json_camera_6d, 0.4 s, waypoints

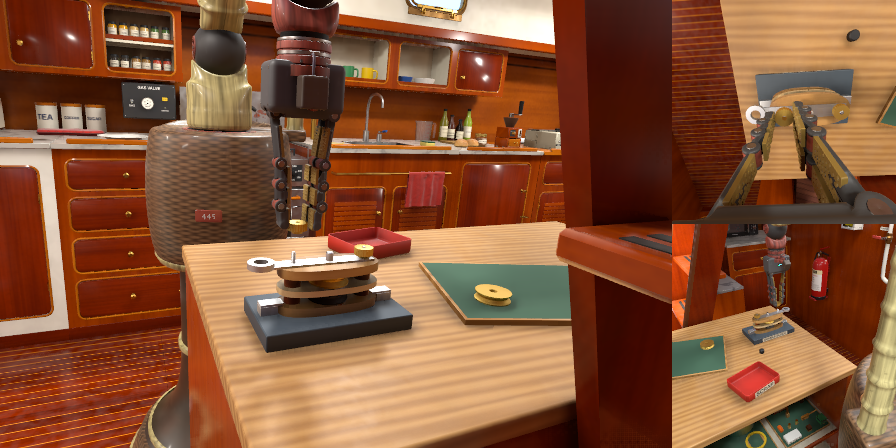R -49 -16 583, -6 97 24, 92 -4 38, 24. Base. Camera 285, 6 -97 -25
{"arm": {"position": [-0.049, -0.016, 0.583], "rotation": [-0.381, -0.247, 0.891, 0.923, -0.040, 0.383], "gripper": 0.024}, "base": [0.000, 0.000, 0.000]}

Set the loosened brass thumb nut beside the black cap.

{"arm": {"position": [-0.037, -0.012, 0.677], "rotation": [0.291, -0.220, 0.931, 0.955, 0.127, -0.269], "gripper": 0.014}, "base": [0.000, 0.000, 0.000]}
